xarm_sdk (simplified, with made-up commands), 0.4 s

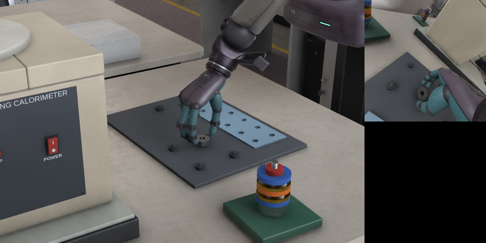R 469 76 39, 0 0 -100, 98 18 0, 43, tips 15 18 124, 24 75 126, 6 76 125, -10 40 66, -21 39 59. Base. Camera 1063 1105 631, -42 -80 -43, -88 47 -1
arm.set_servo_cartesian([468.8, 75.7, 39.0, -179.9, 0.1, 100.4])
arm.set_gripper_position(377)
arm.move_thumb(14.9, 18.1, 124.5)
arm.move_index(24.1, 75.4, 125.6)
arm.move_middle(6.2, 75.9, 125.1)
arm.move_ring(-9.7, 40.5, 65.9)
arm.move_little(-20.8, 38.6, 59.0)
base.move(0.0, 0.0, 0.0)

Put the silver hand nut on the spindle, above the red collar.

arm.set_servo_cartesian([468.3, 75.6, 28.1, -179.8, 0.1, 104.6])
arm.set_gripper_position(234)
arm.move_thumb(15.0, 25.7, 124.5)
arm.move_index(24.1, 64.7, 125.6)
arm.move_middle(6.2, 67.2, 125.1)
arm.move_ring(-9.7, 40.7, 65.8)
arm.move_little(-20.5, 38.6, 59.1)
base.move(-0.1, -0.2, 0.0)
